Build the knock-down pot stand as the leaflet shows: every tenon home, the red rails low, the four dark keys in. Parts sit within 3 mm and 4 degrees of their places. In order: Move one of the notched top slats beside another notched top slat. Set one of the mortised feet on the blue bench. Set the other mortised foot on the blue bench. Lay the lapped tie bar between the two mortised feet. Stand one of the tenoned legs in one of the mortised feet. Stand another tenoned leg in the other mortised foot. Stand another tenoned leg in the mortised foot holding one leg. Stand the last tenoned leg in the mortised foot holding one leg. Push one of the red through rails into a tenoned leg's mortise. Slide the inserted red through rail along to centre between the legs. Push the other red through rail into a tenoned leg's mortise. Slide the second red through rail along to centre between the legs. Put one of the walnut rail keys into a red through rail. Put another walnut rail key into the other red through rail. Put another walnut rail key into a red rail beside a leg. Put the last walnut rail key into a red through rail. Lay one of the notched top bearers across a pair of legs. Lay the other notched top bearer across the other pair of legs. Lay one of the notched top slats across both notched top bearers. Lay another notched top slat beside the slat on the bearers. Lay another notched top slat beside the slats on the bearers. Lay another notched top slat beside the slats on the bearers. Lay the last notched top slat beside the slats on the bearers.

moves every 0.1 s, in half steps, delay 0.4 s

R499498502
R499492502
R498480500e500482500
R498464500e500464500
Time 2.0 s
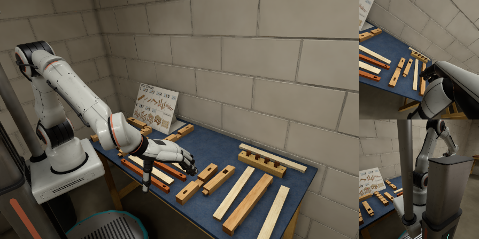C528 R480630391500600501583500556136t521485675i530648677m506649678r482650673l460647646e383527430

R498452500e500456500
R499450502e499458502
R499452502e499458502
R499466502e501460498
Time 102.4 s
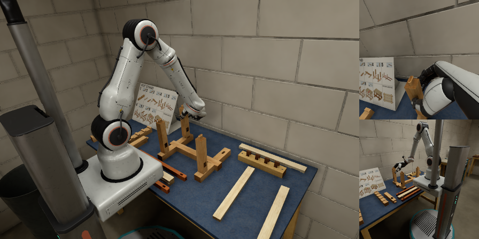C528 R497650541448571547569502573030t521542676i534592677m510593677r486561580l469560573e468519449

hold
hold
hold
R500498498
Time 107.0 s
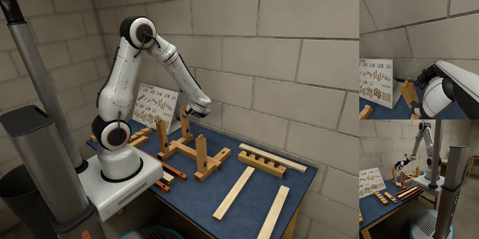C528 R503641533448573545565499576048t521532676i534601678m509601678r486557594l469555584e466516442

R481474482501464487500
R478478487501464487500
R476480487504464489500
R473482490504464489500
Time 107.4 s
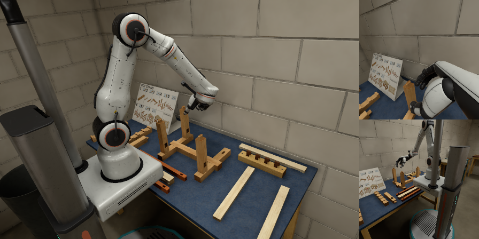C528 R503631525448578534545491589048t521532676i534601678m509601678r486557594l469555584e462513436

R471484492504464489500
R471486492504466489500
R471488492504466489500
R470490495504464491500
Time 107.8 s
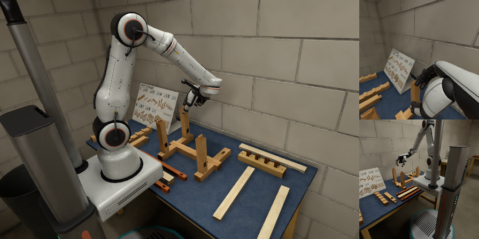C528 R499626521449583521519487597048t521532676i534601678m509601678r486557594l469555584e462513436

R469490497504464491500
R466492496504466491500
R468492495504466491500
R466492496506466490500
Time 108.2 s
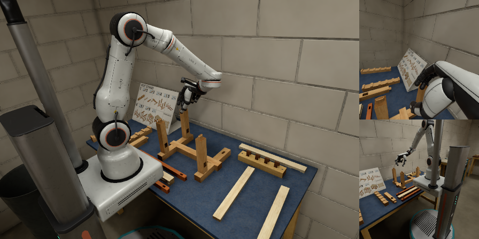C528 R493623519453588511492484598048t522532676i534601678m509601678r486557594l469555584e461513437

R467494500506466492500
R467494498506466492500
R469496497506466492500
R467496498506466492500
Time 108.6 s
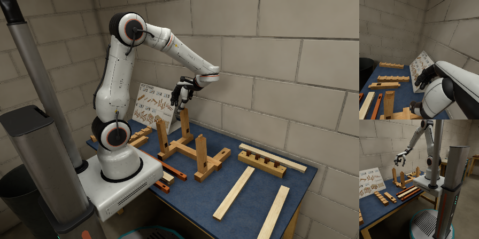C528 R487622518458591501465483592048t522532676i534601678m509601678r486557594l469555584e460513439

R467496498506466492500
R467496500509466494500
R467496500509466494500
R469498497509466494500
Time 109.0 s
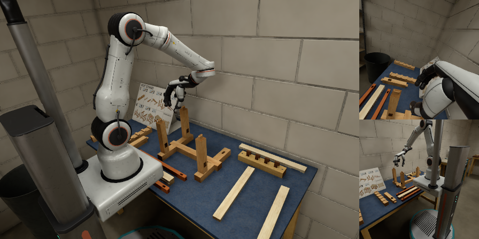C528 R480621517466594496441482579048t521532676i534601678m509601678r486557594l469555584e458513441

R469498497509466494500
R469498499509466496500
R469498499509466496500
R469500499509466496500
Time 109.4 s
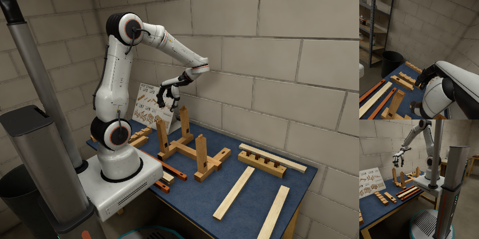C528 R473621517473596494422482559048t521532676i534601678m509601678r486557594l469555584e456513443

R469500499510466498500
R471500501510466498500
R473500500508466498500
R471502501510466498500
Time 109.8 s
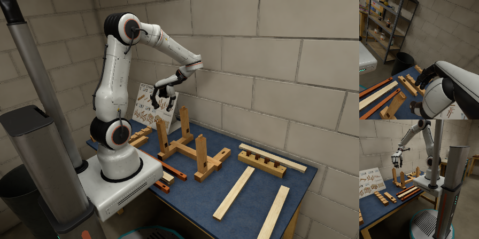C528 R467621517480598495408483535048t521532676i534601678m509601678r486557594l469555584e454513446

R471506501510466500500
R473506498508466500500
R473510500508464500500
R474512502511466502500
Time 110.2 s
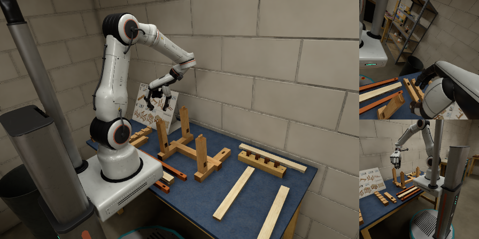C528 R461621518483599497402484509048t521532676i534601678m509601678r486557594l469555584e452513448

R474512502509466502500
R476514502509466502500
R476516502509466504500
R474518502509466504500
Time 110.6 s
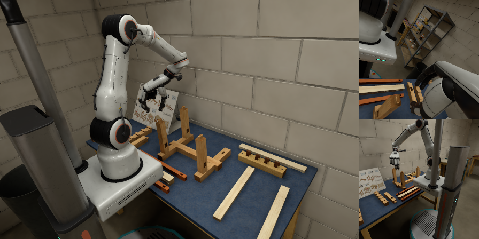C528 R455623519485599500403485481048t521532676i534601678m509601678r486557594l469555584e450514452

R474518504509464504500
R474520504507466504500
R476522504507466504500
R476522504507464504500
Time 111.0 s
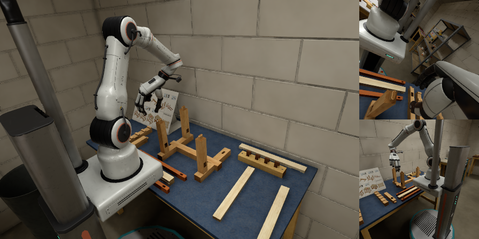C528 R449626520483598503411486456048t522532676i534601678m509601678r486557594l469555584e449516456

R477520505508466506500
R477522505506466507500
R475524506506466507500
R475524508506466507500
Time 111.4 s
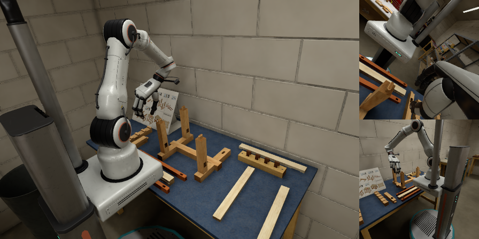C528 R443631521479598504427487433048t522532676i534601678m509601678r486557594l469555584e447518462

R477522507506466507500
R477524507506464507500
R477526507506466507500
R478526509506466507500
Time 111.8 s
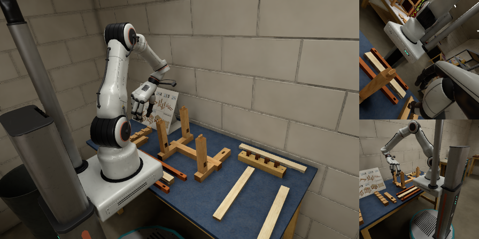C528 R437636523473596502448487415048t522532676i534601678m509601678r486557594l469555584e445522468

R478526509506466507500
R478526509506466507500
R478526509504466507500
R476526512504466507500
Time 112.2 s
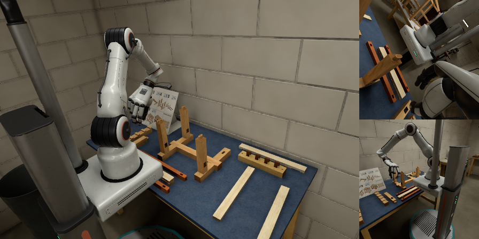C528 R432642525467595497473488404048t522532676i534601678m509601678r486557594l469555584e442526475

R476528512504464507500
R478528511504466507500
R478528513504466507500
R478530513504466507500
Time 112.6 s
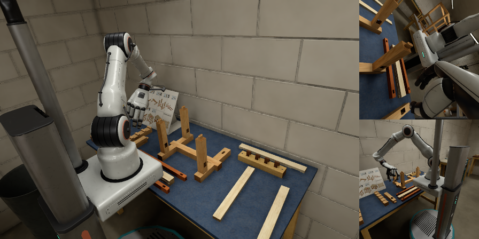C528 R427648527463593491500490400048t522532676i534601678m509601678r486557594l469555584e437531481

R477530514504466507500
R477532516503464505500
R479534517503464505500
R479534517501466506500
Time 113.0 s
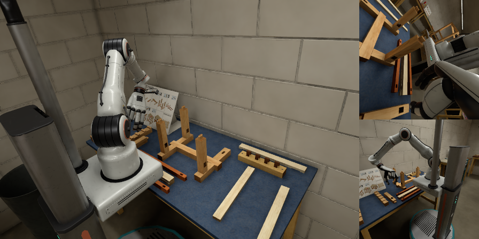C528 R422654530461590482527493404048t522532676i534601678m509601678r486557594l469555584e432537487

R481534517501470506500
R484540518503472505500
R486546520503476505500
R489548515503482503500
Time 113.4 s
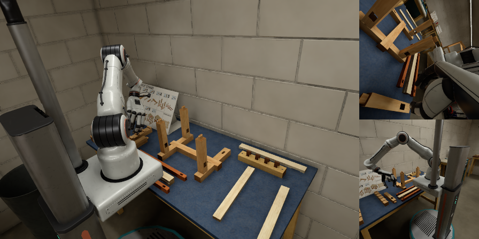C528 R417662533462588472553496415048t522532676i534601678m509601678r486557594l469555584e426544492

R494548510502488501500
R499542502
R500536498
R500522498
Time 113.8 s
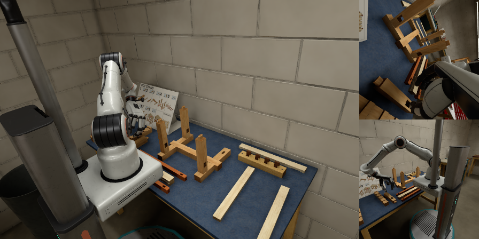C528 R413671537465586464570499429048t522532676i534601678m509601678r486557594l469555584e421553497

hold
hold
hold
R500514500502498500500
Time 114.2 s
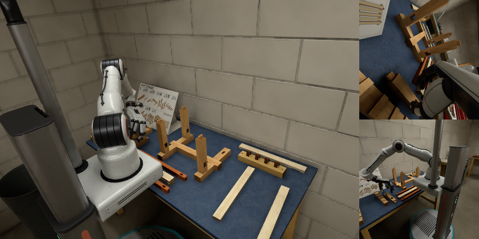C528 R413681538466586462574499433048t522532676i534601678m509601678r486557594l469555584e419560500

R500530502
R500534500
R500528498500500500500
R500520498
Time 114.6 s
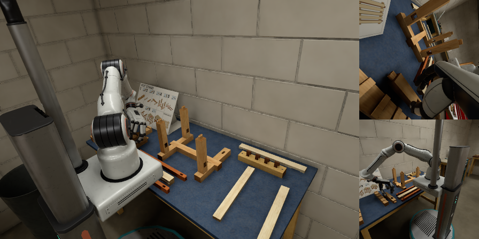C528 R412682538466586463574500433048t522532676i534601678m509601678r486557594l469555584e419561500

R500516498
R500508498
hold
hold
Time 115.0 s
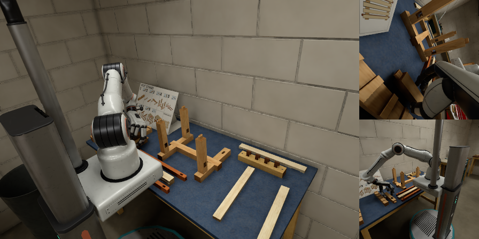C528 R412688539466586462575500433048t522532676i534601678m509601678r486557594l469555584e419566502

Rt501504500i500495500m499494500
Rt501510500i500490500m499489500
Rt501511500i500489500m500488500
Rt500510500i500494500m500495500
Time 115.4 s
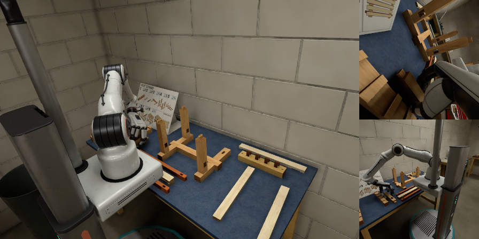C528 R412690539466586463575500433047t520532676i534601678m509601678r486557594l469555584e419567502

Rt501504499i499498499m500497498
Rt502518494i498492497m499491495r500501496l501501497
Rt503531489i497485495m499484493r500500496l501501496
Rt504535488i498483495m499483493r500500496
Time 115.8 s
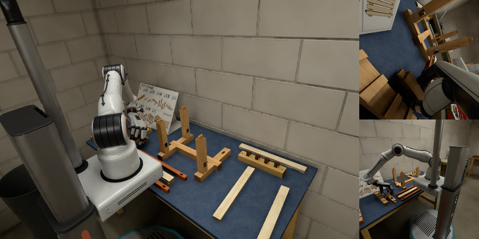C528 R412691539466586463575500434033t521539677i534593678m509593679r486557594l469555584e418567502

R501498498i498482495m499482493r500500496l501501496
Rr500500496
Rr500501496l501501497
Rt503535488r500501496l500501497
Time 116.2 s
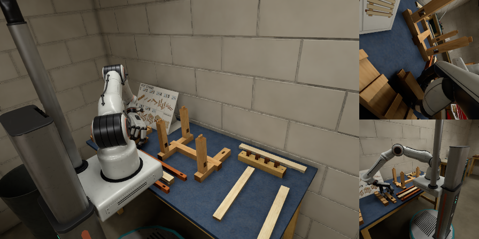C528 R412691539467586462575500433030t521541676i533592678m509592677r486557591l470556582e418567502

hold
R500484498m500483493r499501496l500501497
R500462498
R505438495502506500500r499501497l500501497
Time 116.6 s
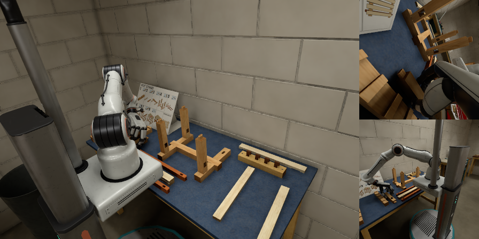C528 R412691539466586463575500433030t521541676i534592678m508591678r486557586l470557578e418567502

R516426490505516497500
R525422486507526496500r500502498
R531424484507532496500
R533426484507534496500
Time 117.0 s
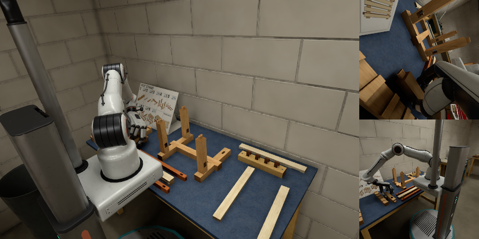C528 R412687539467587463575500433030t521541676i534591678m509592678r486558582l470559574e418565502

R533430482507534496500
R533432482505534497500
R533434482505534497500
R533436484505534495500
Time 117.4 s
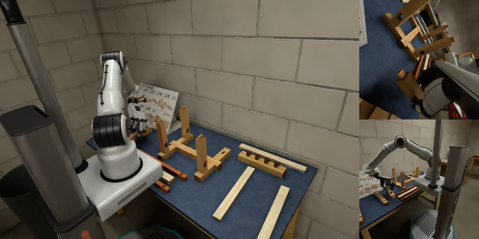C528 R417672538463589474562503421030t521541676i534591678m509592678r486560579l469559572e424549495

R533438484505534495500
R536440485505534497500
R536440485503534497500
R534444486503534497500
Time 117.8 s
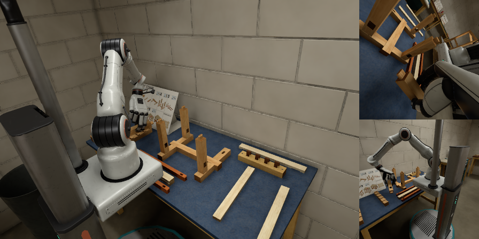C528 R423658535462592490539507408030t521541676i534591678m509592678r486560579l469559572e431535485

R534448486503534497500
R534452486503534497500
R536452485501536498500
R533456484502536500500
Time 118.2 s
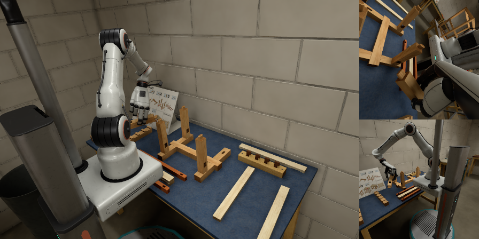C528 R431645533464593505514510402030t521541676i534591678m509592678r486560579l469559572e436525474

R535460484502536500500
R535464484502534500500
R533464484500534500500
R531466484500534500500
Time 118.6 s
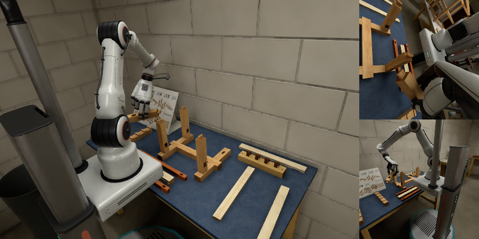C528 R438634531470594516488513402030t521541676i534591678m509592678r486560579l469559572e440519464

R533470484500534500500
R533474484498534500500
R533474484499536502500
R534474486499536502500
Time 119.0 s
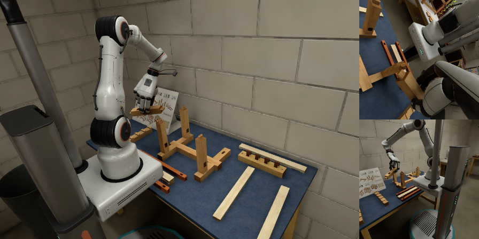C528 R446627529476594525462515409030t521541676i534591678m509592678r486560579l469559572e443514456

R536476485499534502500
R534480486499534502500
R534480486497534503500
R534480486497534503500
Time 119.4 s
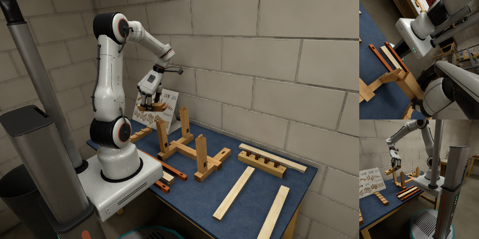C528 R453621527483594530439514422030t521541676i534591678m509592678r486560579l469559572e444512449

R534482488497534503500
R534484488497536505500
R534484488497534505500
R534484488495534505500
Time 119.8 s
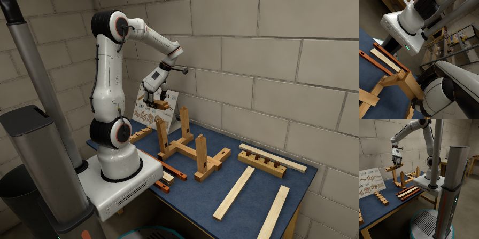C528 R461616524490594532420511441030t521541676i534591678m509592678r486560579l469559572e445510444

R534486488495536505500
R534488488495534505500
R534488486496534507500
R534490488496534507500
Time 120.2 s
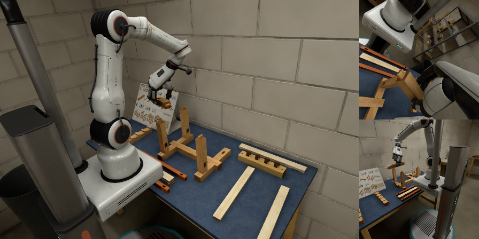C528 R469613522495595531407507463030t521541676i534591678m509592678r486560579l469559572e446510440

R534492488496532507500
R534492488494532510500
R534492488494534510500
R534494488494534510500
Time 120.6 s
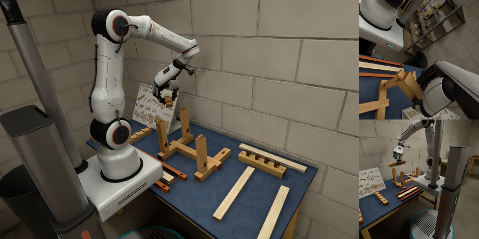C528 R477611520498596528401501490030t521540676i534591678m509592678r486560579l469559572e448509438

R534498486494532510500
R534500486495532512500
R534500488495532512500
R534502488493532512500
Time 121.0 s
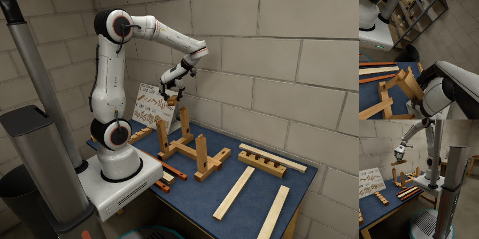C528 R485609517497597524401494515030t521540676i534591678m509592678r486560579l469559572e450509436

R534504486493532514500
R534506486495532514500
R532506486495532514500
R532508486493530516500
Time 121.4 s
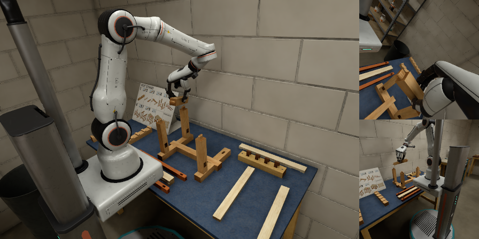C528 R492610515494598520409486539030t521540676i534591678m509592678r486560579l469559572e453510436

R532510486493530516500
R534512486493530516500
R532512486493528516500
R534512486494530518500
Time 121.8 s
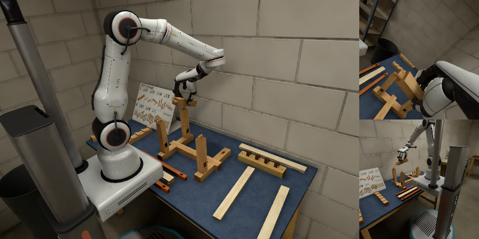C528 R499611512487598517423479561030t521540676i534591678m509592678r486560579l469559572e457511435

R533514484494530518500
R532516486494530518500
R532516486494528518500
R533516484494528520500
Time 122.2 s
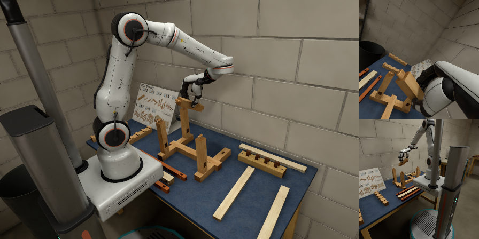C528 R506614510477596516442473577030t521540676i534591678m509592678r486560579l469559572e463513435

R533518484494528520500t505535488m499483494r499501500
R535520484494528520500
R533520484496528519500
R533520484496528519500
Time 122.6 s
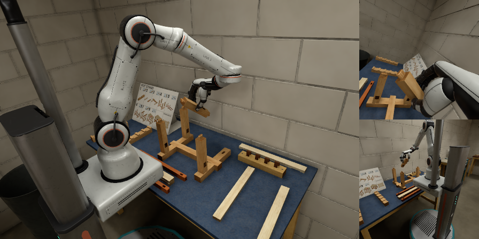C528 R513618507467593518465471589030t521540676i534591678m509592678r486560579l469559572e469515434

R533522484496528519500
R533522484495528522500
R533524484497526521500
R535526482497526521500
